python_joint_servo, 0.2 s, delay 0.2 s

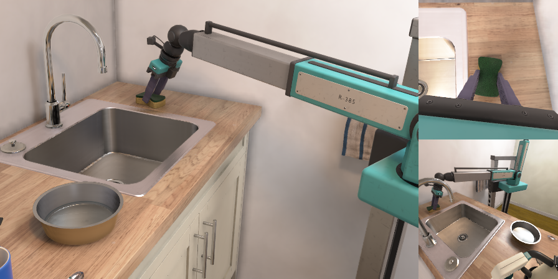R joints 85 93 350 5 -67 -11, 156 -980 199, 11 -43 -90, -97 -26 0, 45. Torso joints 618. Camera 1121 375 787, -62 -67 -41, -74 67 5
arm.servo_j([1.484, 1.619, 0.350, 0.084, -1.168, -0.190])
arm.gripper.move(0.045)
torso.move(0.618)

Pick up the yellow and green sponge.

arm.servo_j([1.473, 1.680, 0.347, 0.077, -1.228, -0.173])
arm.gripper.move(0.044)
